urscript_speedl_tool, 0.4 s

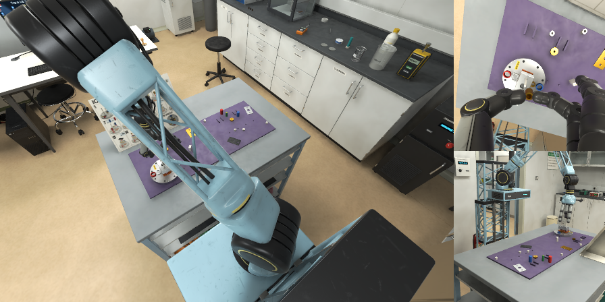R -319 762 584, -1 100 0, 62 0 79, 10, tips 0 -18 158, 30 97 176, 0 15 160, -30 99 175. Base. Camera 914, 0 80 61, 100 0 0

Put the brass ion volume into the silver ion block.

speedl(in_tool([-0.044, -0.035, 0.020, 0.00, -0.01, -0.18]), a=5)
rq_move(255)
set_thumb([0.000, 0.000, 0.000])
set_index([0.000, -0.006, 0.003])
set_middle([0.000, 0.000, 0.000])
set_ring([0.000, 0.000, 0.000])
set_base([0.000, 0.000, 0.000])
